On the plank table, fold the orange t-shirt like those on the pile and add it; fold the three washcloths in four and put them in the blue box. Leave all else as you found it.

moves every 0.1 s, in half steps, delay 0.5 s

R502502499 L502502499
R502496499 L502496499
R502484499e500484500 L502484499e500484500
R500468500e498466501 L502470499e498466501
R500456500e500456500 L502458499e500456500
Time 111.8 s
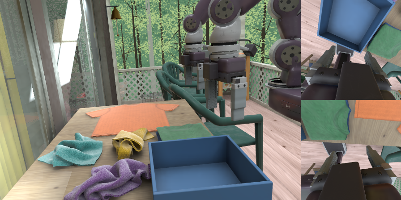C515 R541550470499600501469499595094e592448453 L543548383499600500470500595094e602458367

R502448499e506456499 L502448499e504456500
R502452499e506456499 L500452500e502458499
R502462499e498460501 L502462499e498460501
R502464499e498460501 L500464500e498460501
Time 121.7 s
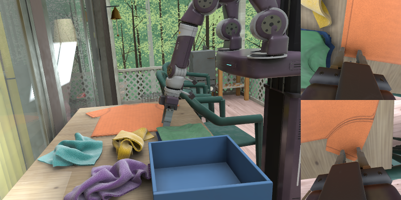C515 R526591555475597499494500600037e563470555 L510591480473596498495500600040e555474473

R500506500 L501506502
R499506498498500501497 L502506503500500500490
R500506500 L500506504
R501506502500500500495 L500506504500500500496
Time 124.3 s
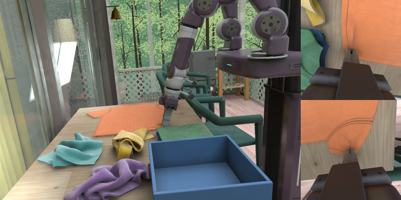C515 R526593555474597498494501600003e561471556 L510592484473596498494500600004e555475476

R486470497492498491500 L494488499502500492500
R483476496496500490500 L493490497499500491500
R479480496499500491500 L494492499499500491500
R477482498499500491500 L493494500500500493500
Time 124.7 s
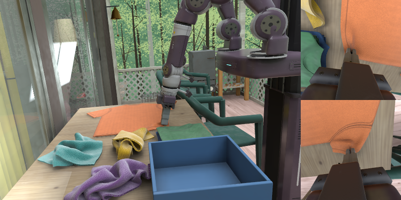C515 R523589555479598494494505600003e553466557 L509591484479598499495500600004e549472477

R477482498499500491500 L490494499500500493500
R482486497500500493500 L492494498501500494500
R486488497499500494500 L493496500501500494500
R487488498499498494500 L496496500500500496500
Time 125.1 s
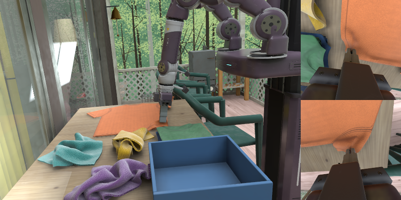C515 R519582554485598490494509599003e542458559 L507588484485599499495500600004e540467478

R486486499500498493500 L496496500500500496500
R482484502502500492500 L493494500501500494500
R479486501502500492500 L492496498502500492500
R477490500505500492500 L492498498501500490500
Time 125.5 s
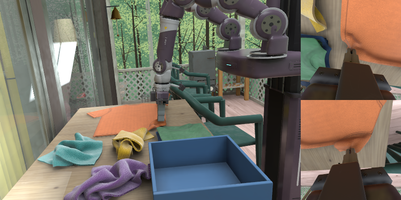C515 R515579554491599490494510599003e535454559 L505587484490600499495500600004e536465478

R474492500506500491500 L491498501499500491500
R473492498505500490500 L493498500499500491500
R474492500504500491500 L493496500502500492500
R474492500505500492500 L490496499502500492500
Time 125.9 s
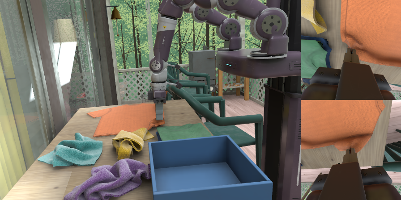C515 R511575554496599489494510599003e535452559 L504585484495600500495500600004e536465477

R473490498505500492500 L490498499501500490500
R475492497504500491500 L492498498499500491500
R483494499 L494498499500500496500
R493498500502500499500
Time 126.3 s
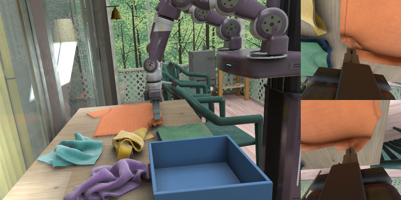C515 R504573553502600493494507600003e534453557 L502584484502600500495500600004e534467476

hold
hold
hold
hold
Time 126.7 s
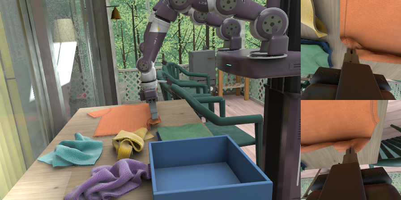C515 R498571553509600496495505600003e533456556 L499584483508600500495500600004e533469475

L503502501
R504502500 L504504500
hold
L502502499
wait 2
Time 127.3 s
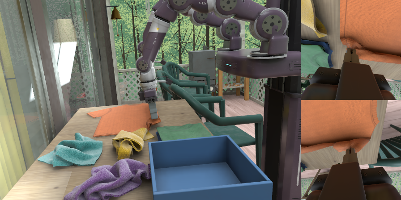C515 R498571553509600496495504600003e532456555 L499583483509600500495500600004e533469475

hold
hold
hold
R504500500 L504500500 B501500500
R507500500 L507500500 B502500500
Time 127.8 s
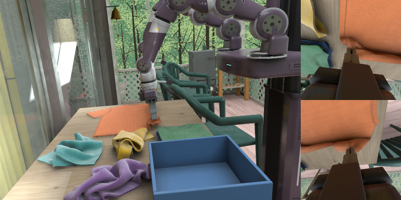C515 R498571553509600496495504600003e532456555 L499584483509600500495500600004e533470475

R509502499 L510502501 B504500500
R512502500 L512502500 B505500500
R514500501 L512500500 B506500500
R517500501 L514500501 B507500500
R519500500 L520500502 B508500500
R522502501 L522502501 B510500501
R524502501 L523502500 B511500501
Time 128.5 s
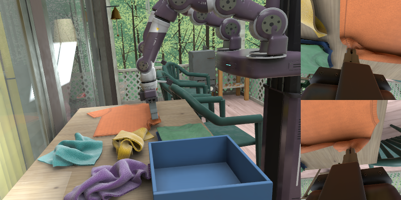C515 R498571553509600496495504600003e532456555 L500584483509600500495500600004e532469475

R526502500 L524500501 B512500500
R529500501 L527500502 B513500500
R529500501 L527500502 B513499500
R532500502 L532502502501500497500 B514499501
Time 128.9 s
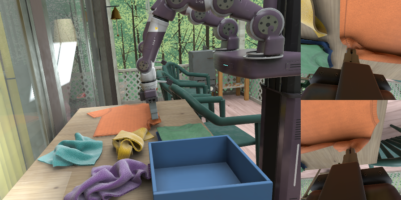C515 R498571553509600496495504600003e530454555 L500584484509600500495500600004e530468476

R533502503 L534502502 B515500501
R532502502e504496500 L532500502500500500500e501486506 B516500500
R533500501 L533500501 B516500500
R536500501 L534502502 B516500501
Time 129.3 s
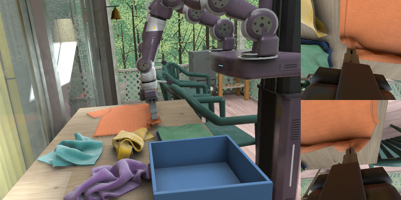C515 R498571553509600496494504600003e526452555 L500584483508600500495500600004e526466476

R536500501499502498500 L534502502 B517500501
R536500501 L536500501 B517500500
R534502502 L534500502 B517500500
R536502501 L534500502 B517500501
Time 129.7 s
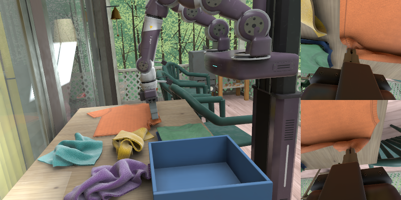C515 R498571553509600496494504600003e521450555 L500584484509600501495500600004e521463477

R537502503 L536500501 B517500501
R534500502 L533502501 B516500500
R533500501 L532502502500502500500 B516500500
R533502501 L533500501 B515499500
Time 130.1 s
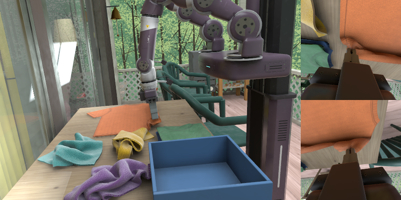C515 R498571553509599496495505600003e515448555 L500584484509600501494500600004e515461478

R532502502 L532500502 B515499501
R532500502 L530502503 B514500501
R529502501 L527502502 B513500500
R526502500 L528500499 B512500500
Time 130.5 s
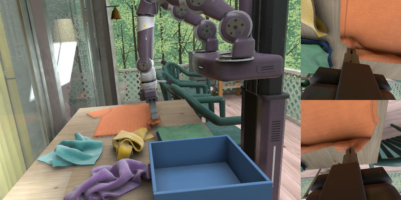C515 R498571553509599496495505600003e509446555 L500584484509600501494500600004e510459479

R526500500 L524500501 B512500500
R523502500 L522502501 B511500500
R521502499 L519502500 B509500501
R519502500 L519500500 B508500501
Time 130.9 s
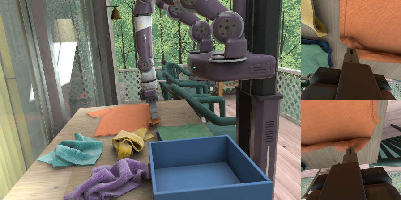C515 R498571553509599496495505600003e504445555 L500584484509600500495500600004e505458480

R517502501 L517500501 B507500500
R514502501 L512502500 B506500500
R509502499 L509502499 B505500500
R509502499 L507502500
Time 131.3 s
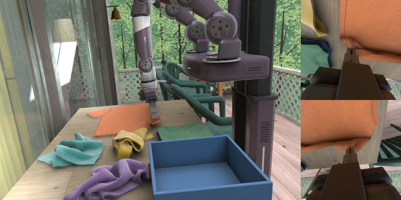C515 R498571553510599496495505600003e500444555 L500584484509600500495500600004e502458481

L504502500 B502500500
hold
hold
hold
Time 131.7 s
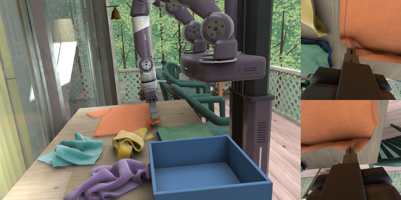C515 R498571553510599496495505600003e498444555 L500584484509600501495500600004e501458481

hold
hold
hold
R490500499501500497500 L496502500501500497500
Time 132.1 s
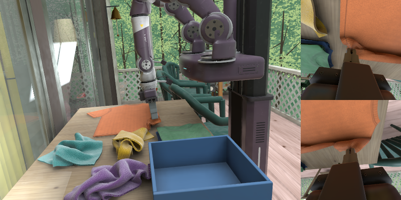C515 R498571553510599496495505600003e498444555 L499584483509600501495500600004e501458481

R483502499501500494500 L494500501500500493500
R480508498502500492500 L493502500501500490500
R478508499504500491500 L492504498501500490500
R471508499505498490500 L490502499501500486500
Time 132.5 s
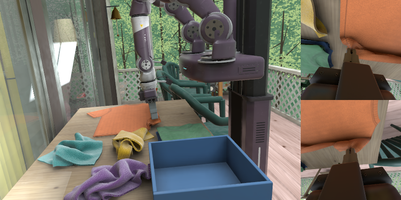C515 R498571553510599496495505600003e498444555 L499584483509600501495500600004e501458481

R464508499504498488500 L487502498501500483500
R461508498504500488500 L485504498501500483500
R463508497503500486500 L485504498501498483500
R463508497503500486500 L486502497501498483500
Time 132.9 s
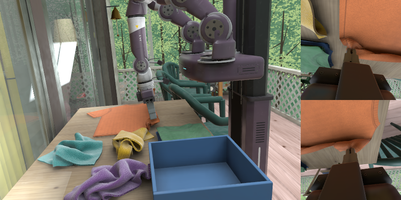C515 R494572553514599497495504600003e494445555 L498584484515599501495500600004e498458480

R463510497503500486500 L487502498501500483500
R467520497502500487500 L487506498501500483500
R471528499502500487500 L487508498501500483500
R473530498502500487500 L488508500502500485500
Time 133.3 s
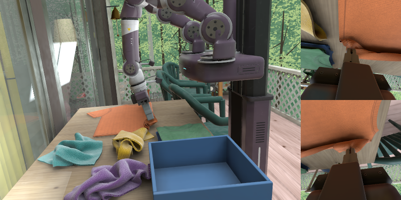C515 R487573552524597500494501600003e491449553 L495584483527596502495500600004e494461478

R473530498502500487500 L490508499502500485500
R475528497500500488500 L490510499501500486500
R475528497500500488500 L490510499501500486500
R473530498502500487500 L488508500502500485500
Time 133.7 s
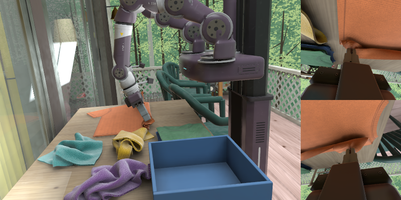C515 R479576552534594502494500600003e486456552 L492585483540592502494500600004e490466476

R478528499501498490500 L490506499501500486500
R490516499
R500506500500500500500
L503502501
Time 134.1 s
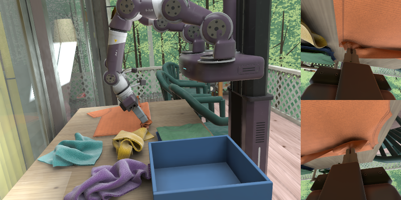C515 R473582551544590502495500600003e480468551 L489586483550586503494500600004e487473475

hold
R500500500
hold
hold
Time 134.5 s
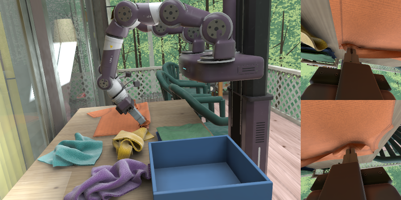C515 R469587551550587503494500600003e477478551 L487587483557582503494500600004e484479474

R502500499500500500506 L501500497500500500505
R502502499500500500517 L500500496500500500515
L499502494
R503500501500500500510 L501502494500500500510
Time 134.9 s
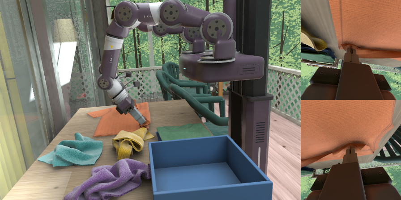C515 R469587551550587503494500600003e477478551 L487587483557582503494500600004e484479474

L501502494
R500498500501500502504 L497498495501500502505
R487486498500500507500 L486488497500500507500
R477474498499500514506 L477478498498500513506
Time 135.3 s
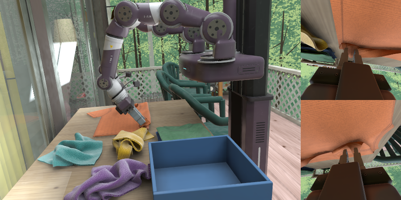C515 R469587551550587503494500600020e477478551 L487587482557582503494500600019e484479474

R473468498499500517500 L473474498499500514500
R473466498499500517500 L473474498501500516500
R473466498498500520500 L473470498498500520500
R473468498499500522500 L476464496499500524500
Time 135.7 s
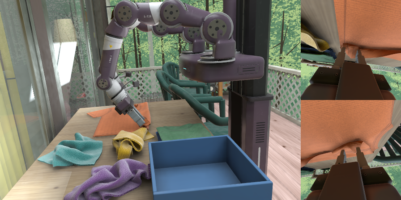C515 R469586551549587503494500600034e477477551 L486587481556583504494500600034e484479473

R473468498499500522500 L478462495498502527500
R471466499499500522497 L475462494497500525500
R471466499499500522500 L476464496497500525500
R471468499499500522496 L478464495498500527500
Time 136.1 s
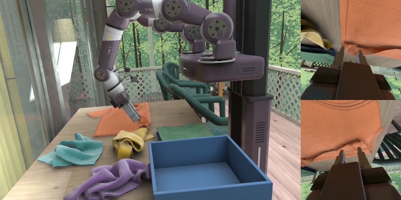C515 R462579551537593502494500600040e480469551 L479581481546589503494499600040e486472472

R473468498498500523500 L478464495500500526500
R475468497498500520500 L479466496499500524500
R485480498498500513500 L489478497498500515500
L497494499
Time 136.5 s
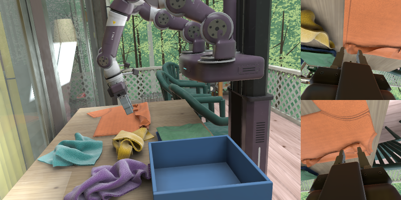C515 R456571551521598502494500600037e484460551 L474572480528596502494500600040e492460472

hold
hold
R534512498501502497500 L530510507499500503500
R564524498500502493500 L558520514499500506500
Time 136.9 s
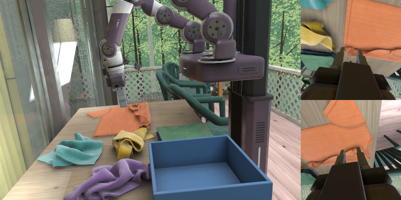C515 R449564550506600500494500600036e488453551 L469565479510600501494500600040e498450471

R578530497502500492500 L568522519499500506500
R575530496502500492503 L568522519500500504500
R575530496499500491500 L567522517500500504500
R575528496499500491500 L567522517499502506500
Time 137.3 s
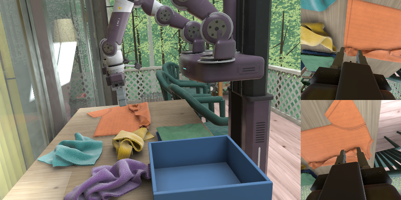C515 R450565550505600500494500600036e489452551 L469565479509600501494500600040e499449471

R575528496502500492500 L568524519500502507500
R571530496502500492500 L563524518501500506500
R547536497 L543532509
R521542499 L523540502e481532519
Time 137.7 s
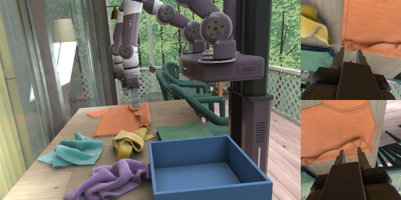C515 R466571549512599501495500600039e489451550 L484570483505600500494500600040e503447475

R507544500 L510542501
R506544501 L510542501
R508544502 L512542500500500500500
R507540500 L509540499
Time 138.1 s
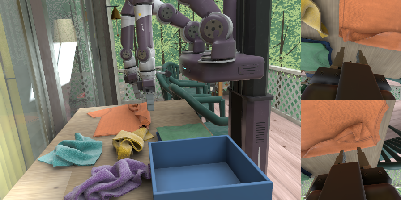C515 R481577548517599501495500600039e489452549 L497575487500600500495500600040e506448482

R497526499 L493526500
R487510498499500503500 L479510496
R482502497 L474504495
R482502497499500503500 L470502497
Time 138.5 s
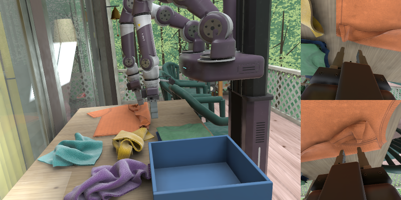C515 R483587549518598501495500600039e484460549 L500584487501600500494500600040e501456486

R483504499499500503500 L470502497
R481502500 L472504496
R481502500499500503500 L472504496
R480502498500500504500 L471502499
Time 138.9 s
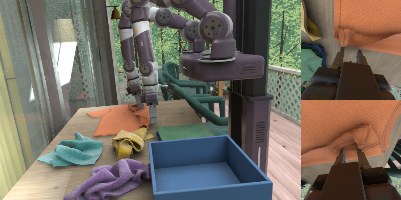C515 R481591549517599501495500600039e481465549 L497588487501600500494500600040e498462486

R477502498500500504500 L478504499
R476502499500500504500 L486506497
R473502498500500504500 L488506496
R475502497500500504500 L486504497
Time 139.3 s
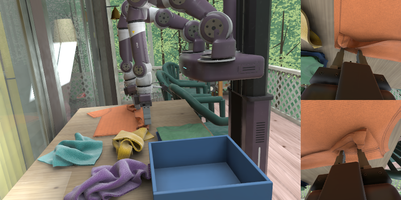C515 R477592548516599501495500600039e481466549 L491589486501600500494500600040e496463484

R473500498499500506500 L486504497
R473500498499500506500 L488504496
R473500498499500506500 L489504497
R473502498501500506500 L486506497
